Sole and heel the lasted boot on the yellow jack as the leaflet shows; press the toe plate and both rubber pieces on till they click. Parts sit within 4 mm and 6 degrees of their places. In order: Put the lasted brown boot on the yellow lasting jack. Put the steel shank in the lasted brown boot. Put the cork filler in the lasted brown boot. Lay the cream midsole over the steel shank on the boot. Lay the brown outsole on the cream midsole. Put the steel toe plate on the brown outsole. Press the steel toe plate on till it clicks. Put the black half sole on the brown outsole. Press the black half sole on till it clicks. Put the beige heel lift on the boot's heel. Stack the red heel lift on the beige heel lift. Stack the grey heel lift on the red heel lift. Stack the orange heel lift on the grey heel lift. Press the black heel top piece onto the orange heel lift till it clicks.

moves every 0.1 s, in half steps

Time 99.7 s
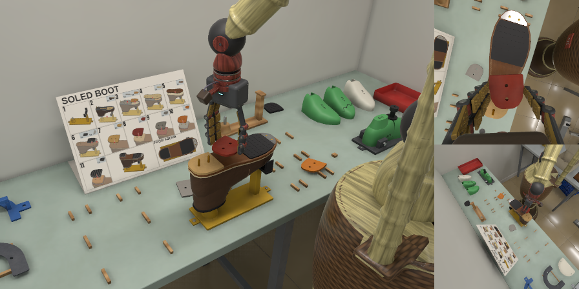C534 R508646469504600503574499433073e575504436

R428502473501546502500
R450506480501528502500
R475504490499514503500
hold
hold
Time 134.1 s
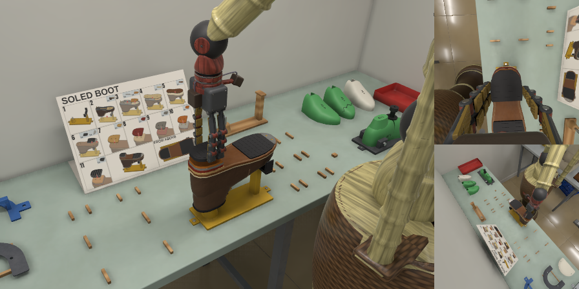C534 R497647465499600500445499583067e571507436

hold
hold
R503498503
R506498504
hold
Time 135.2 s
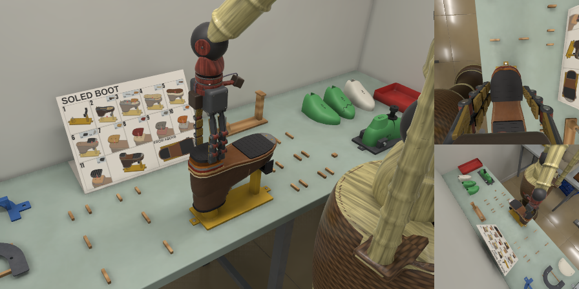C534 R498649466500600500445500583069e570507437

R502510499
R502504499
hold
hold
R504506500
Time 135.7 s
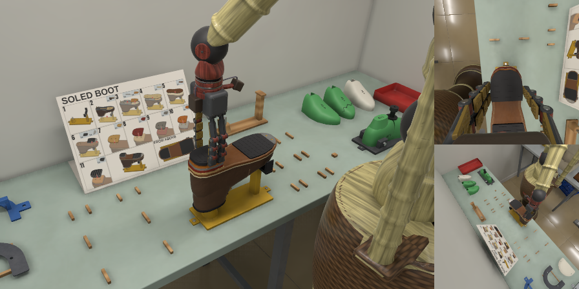C534 R498650466499600500445499583069e569508437

R504512500
R504518499
R504522499
hold
hold
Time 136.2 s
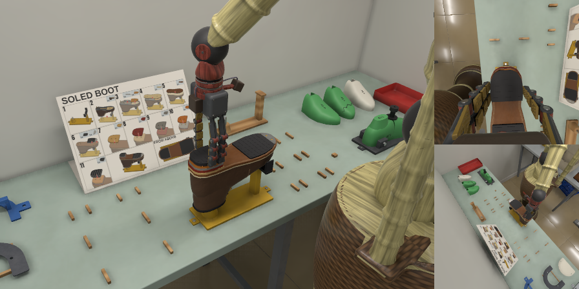C534 R498651466499600500445499583069e568508438

R504510499
R504502500
R504496500
R504492499
hold
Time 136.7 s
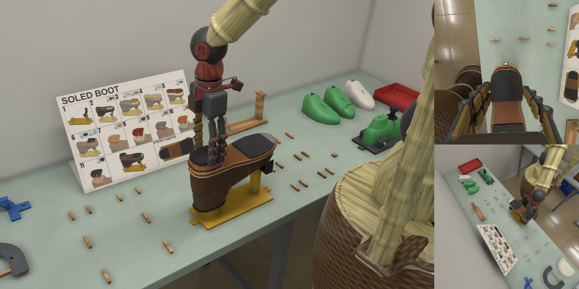C534 R498650466500600500445499583069e569508437

hold
R504494499
R504496499500502500510
hold
hold
hold
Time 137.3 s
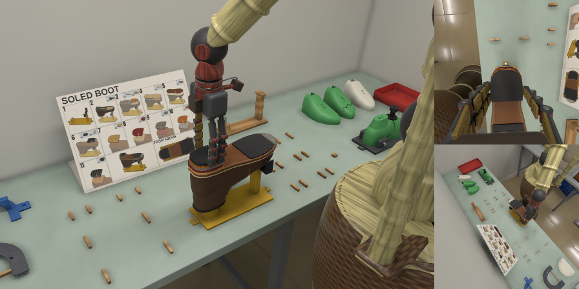C534 R498651466500600501445499583069e569508437

hold
hold
R504492500
R503468501
R505436496500500500521
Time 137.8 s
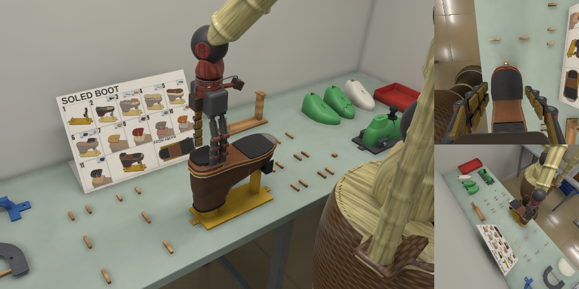C534 R498648466500600501445499584079e570507437

R515410482
R527402464
R536410448
R543430442
R535454451
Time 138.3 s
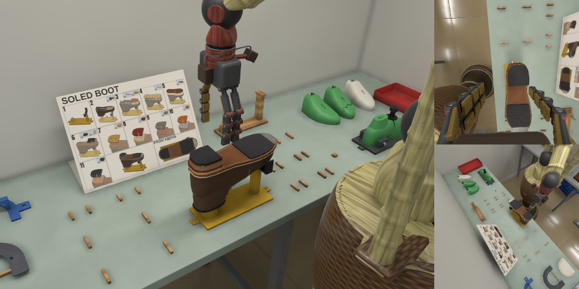C534 R504626456499600501445498584098e588499428

R524470468
R513484483
R506490493
hold
hold
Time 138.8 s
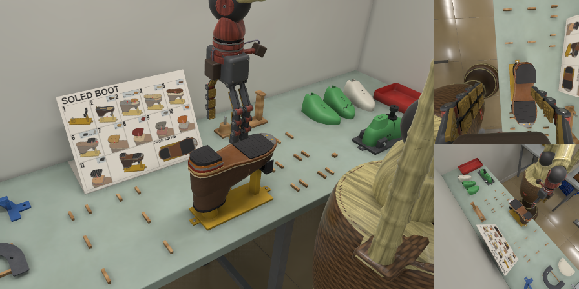C534 R507622451500600501445499584100e593497425

hold
hold
hold
R506496498
hold
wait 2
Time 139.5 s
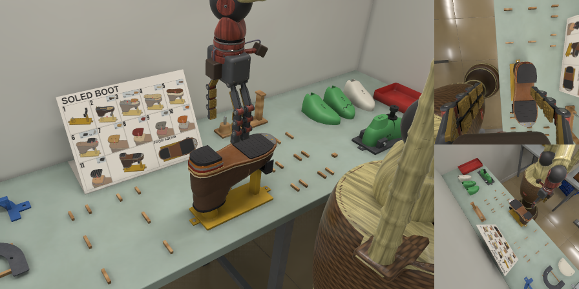C534 R508622451500600501445499584100e594497425

R502498499
hold
hold
hold
hold
hold
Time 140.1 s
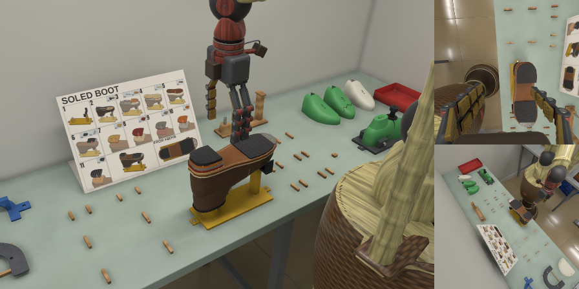C534 R508622451500600501445499584100e594497425

hold
hold
hold
hold
hold
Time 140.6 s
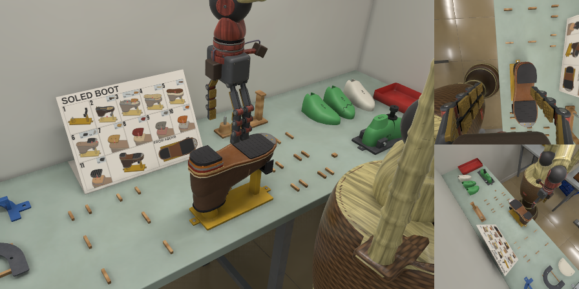C534 R508622451500600501445499584100e594497425

done
